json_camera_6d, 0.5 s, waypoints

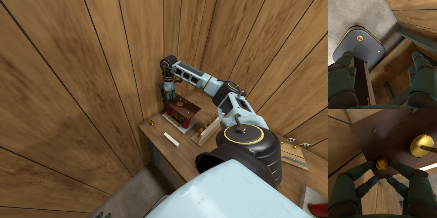R 24 -66 689, 0 71 71, 39 65 -65, 32, tips 18 -24 131, 19 24 131, -19 17 130, -19 -17 129. L -254 510 430, 21 42 89, 4 -91 42, 112, tips 19 66 131, 19 -66 131, -19 -66 131, -19 66 131. Base. Head -42 45. Camera 1374, 0 -71 -71
{"right": {"position": [0.024, -0.066, 0.689], "rotation": [0.921, -0.275, 0.276, 0.389, 0.652, -0.650], "gripper": 0.032, "thumb": [0.018, -0.024, 0.131], "index": [0.019, 0.024, 0.131], "middle": [-0.019, 0.017, 0.130], "ring": [-0.019, -0.017, 0.129]}, "left": {"position": [-0.254, 0.510, 0.430], "rotation": [-0.978, 0.054, 0.202, 0.037, -0.907, 0.419], "gripper": 0.112, "thumb": [0.019, 0.066, 0.131], "index": [0.019, -0.066, 0.131], "middle": [-0.019, -0.066, 0.131], "ring": [-0.019, 0.066, 0.131]}, "base": [0.000, 0.000, 0.000], "head": [-0.731, 0.784]}

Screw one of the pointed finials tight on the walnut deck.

{"right": {"position": [0.035, -0.058, 0.682], "rotation": [0.294, -0.675, 0.676, 0.956, 0.210, -0.206], "gripper": 0.031, "thumb": [0.018, -0.023, 0.131], "index": [0.019, 0.023, 0.131], "middle": [-0.019, 0.023, 0.131], "ring": [-0.019, -0.023, 0.131]}, "left": {"position": [-0.253, 0.510, 0.430], "rotation": [-0.978, 0.054, 0.202, 0.037, -0.907, 0.419], "gripper": 0.112, "thumb": [0.019, 0.066, 0.131], "index": [0.019, -0.066, 0.131], "middle": [-0.019, -0.066, 0.131], "ring": [-0.019, 0.066, 0.131]}, "base": [0.000, 0.000, 0.000], "head": [-0.732, 0.783]}
